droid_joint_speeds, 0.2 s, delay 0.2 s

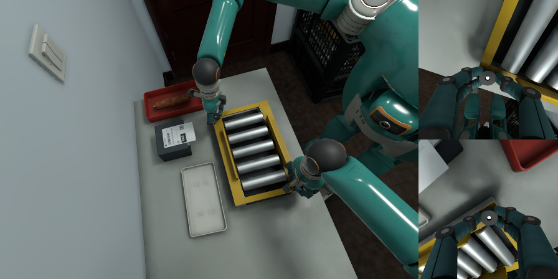R joints 91 83 -80 103 -85 75 -1, 479 -341 870, 0 1 -100, -75 -66 0, 18, tips 0 -18 144, 12 17 145, -12 16 146. L joints 105 38 -82 108 -91 81 3, 400 0 872, 0 0 -100, 0 -100 0, 18, tips 0 18 145, 12 -16 146, -12 -17 146. Torso joints 438. Base. Camera 634 30 1547, -12 -41 -90, -84 52 -13

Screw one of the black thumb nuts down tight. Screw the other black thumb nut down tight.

[-0.01, 0.00, 0.01, 0.02, -0.04, 0.00, 0.98, 0.98, 0.000, 0.000, 0.000, 0.000, 0.000, 0.000, 0.000, 0.000, 0.000, 0.00, -0.02, 0.00, -0.02, 0.00, 0.03, -0.95, 0.98, 0.000, 0.000, 0.000, 0.000, 0.000, 0.000, 0.000, 0.000, 0.000, 0.000, 0.000, 0.000, 0.00]
